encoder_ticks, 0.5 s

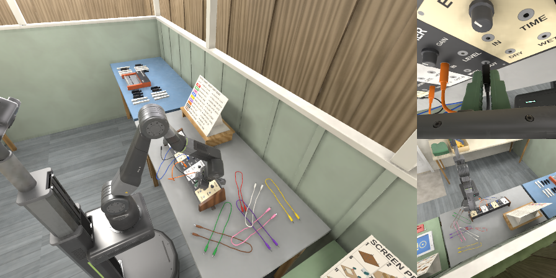R joints 8 38 91 25 72 -167, 455 -27 93, -22 44 -87, -59 -77 -24, 9. Torso joints 461. Base. Camera 164 -660 1012, 37 66 -65, 88 -47 2
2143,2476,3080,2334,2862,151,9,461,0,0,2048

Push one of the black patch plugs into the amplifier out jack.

2143,2491,3076,2337,2848,146,0,460,0,0,2048
